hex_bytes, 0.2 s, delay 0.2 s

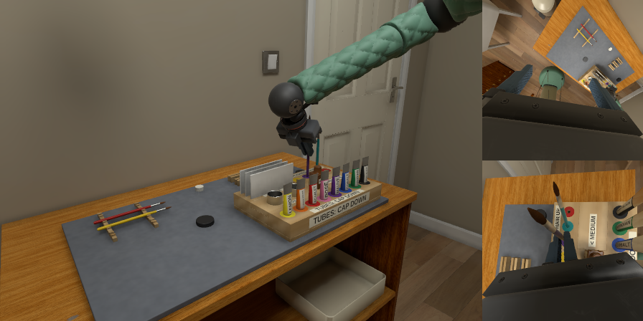R 190 263 882, 39 79 48, 78 0 -63, 7. L -305 -221 534, 0 100 0, 45 0 89, 110. Camera 403, -1 31 95, 100 3 0

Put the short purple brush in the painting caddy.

7A17FD86F800800800F63800800800800800800000
